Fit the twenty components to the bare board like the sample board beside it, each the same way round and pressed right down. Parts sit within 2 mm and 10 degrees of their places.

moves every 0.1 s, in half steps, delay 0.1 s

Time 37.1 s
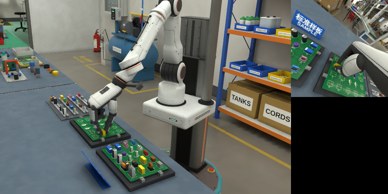C520 R461639528499600500412499453000t522554676i523580678m509564589r486561580l469559573e531516622

hold
R500512504t502521493i503478492
R501502502t500500501i500499500
R501500502t500499500i500501500
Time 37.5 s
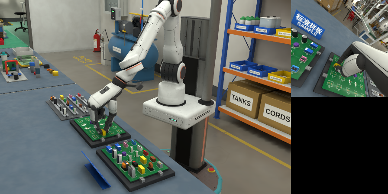C520 R461639528499600501411500453000t521553676i523581679m510564589r486561580l469559573e531516623

R499498503t501499500i501501500
R499496503t500499499i500501499
R499488503t500498499i500502499
R498476505t500492499i499508499m500499506r500497504l500499502
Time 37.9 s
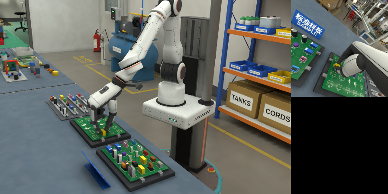C520 R461638528500600501411500454001t522551676i523583678m510564589r486561580l469559573e531516623

R495466512t500486500i498515499r500498504l501497508
R486472528t500485501i498515500m499499511r500497509l500499506
R476482546r500499506l500499503
R465494568m499501506r500499503l500500502
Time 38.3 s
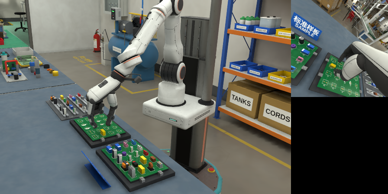C520 R458633534499600501411500453024t522535677i521599678m509562599r486558588l469557579e533515628

R456498585m500500503r500500503l501500502
R453500591498500501500i500499500m500500503r500500503
R450500595m500500503l501500502
R450498595m500500503r500500503l500500502
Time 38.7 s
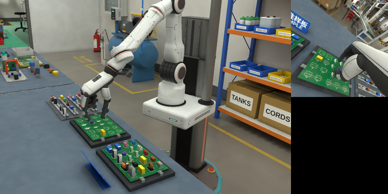C520 R448633553500600500412500453026t521534677i521600678m509562603r486558591l469557581e537514636

R452498594l500500502
R452498594m500500502r500499502l500499502
R453498591
R453500591501498502500l501499501
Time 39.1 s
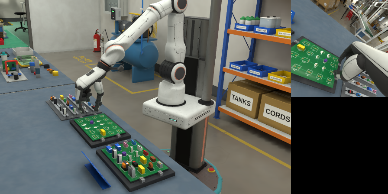C520 R438632572500600499411500453026t521534677i521600678m509562605r486557594l469556584e540514639

R454500588
R452498589
R451498592
R452500594
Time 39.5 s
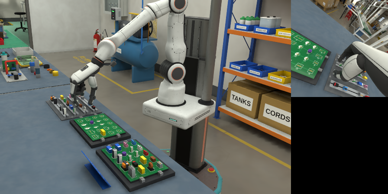C520 R427632591500600499412499453026t521534677i521600678m509562605r486557594l470556584e538514639

R451502597
R450500595
R452500594
R455502590501498502500
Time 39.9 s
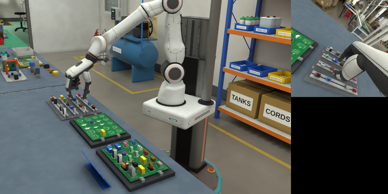C520 R416632612500600498412499453026t521534677i521600678m509562605r486557594l470556584e531515640

R456502585
R463504569
R475508549
R486510528
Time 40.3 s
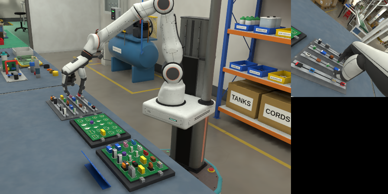C520 R408634627500600498412499452026t521534677i521600678m509562605r486557594l470556584e523516642

R495508512
R499504503
R502502499
R502500499
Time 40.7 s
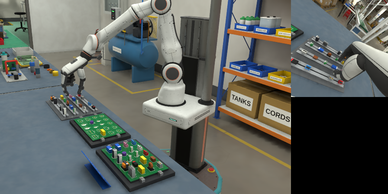C520 R407635629499600498412499452026t521534677i521600678m509562605r486557594l470556584e522516642

R502500499
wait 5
R502500499
hold
hold
R502512499t500502500
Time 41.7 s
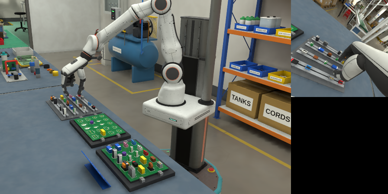C520 R407635629499600499412499452026t521534677i521600678m509562605r486557594l470556584e522516642

R502524499t500505500i500496500
R502528499499500498500t500505500
R502522499t500505500i500495500
R500512500t500504500i500495500
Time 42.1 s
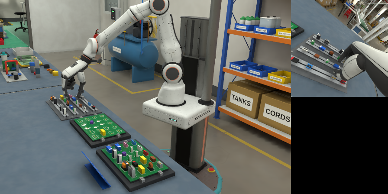C520 R408641628500600498412499452019t522539677i522596678m509562605r486557594l470556584e519517642

Rt500504500i500495500
Rt500504500i500495500
Rt500504500i500495500
Rt500504500i500495500
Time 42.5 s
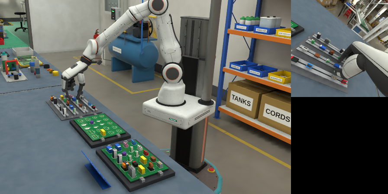C520 R407641628500600498412499452011t522544677i522591678m509562605r486557594l470556584e518517642

R503500501t499504500i500495500
Rt499504500i500495500
Rt499505500i500495500
Rt500505500i500495500
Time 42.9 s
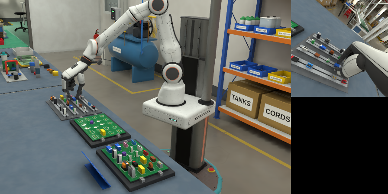C520 R408641629500600498412499452003t521549677i522584678m509562606r486557594l470556584e518517642

Rt500505500i501494500
Rt500501500i500499500
Rt501508497i502491497m500500498r500500498l500500499
R502496499t502517494i503483494m500499495r500500496l500500496
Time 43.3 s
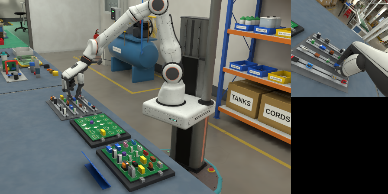C520 R408641629500600498412499452000t521551677i523582679m509562605r486557594l470556584e518517642

R502492499t503524491i504477491r500500496l501501496
R502480496500504500500m500500495r500500496l501501496
R503466489500514500500t502523492i503477491m500500495r500500496l501501496
R507464484501520502500i504477491r500500496
